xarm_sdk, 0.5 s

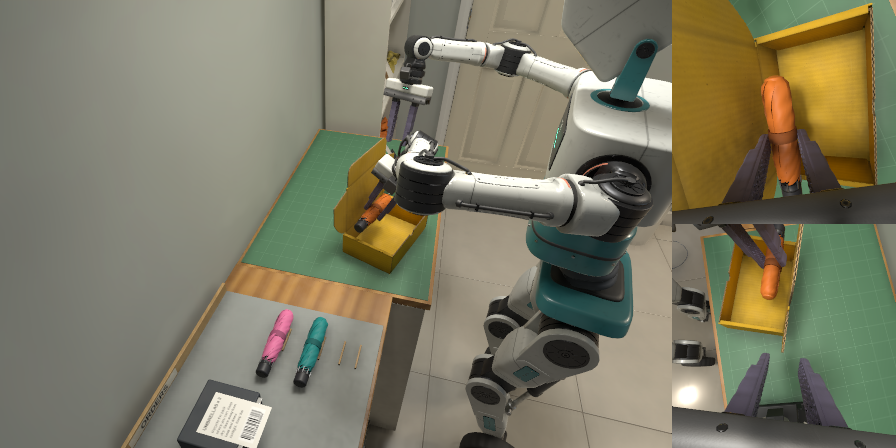R 548 -143 227, 2 31 -95, 99 -11 -2, 40. L 519 73 120, 40 -4 -92, -91 10 -40, 37. Base. Camera 215 923 851, 34 -67 -66, -89 -46 1
right.set_servo_cartesian([548.4, -142.6, 227.1, -179.0, -17.8, 83.3])
right.set_gripper_position(263)
left.set_servo_cartesian([519.2, 73.5, 120.3, -156.4, 0.1, -96.4])
left.set_gripper_position(246)
base.move(0.0, 0.0, 0.0)

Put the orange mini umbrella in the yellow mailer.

right.set_servo_cartesian([548.1, -142.4, 227.3, -179.0, -17.8, 83.3])
left.set_servo_cartesian([515.5, 45.4, 118.8, -156.2, -0.2, -96.5])
left.set_gripper_position(204)
base.move(0.1, 0.1, 0.0)
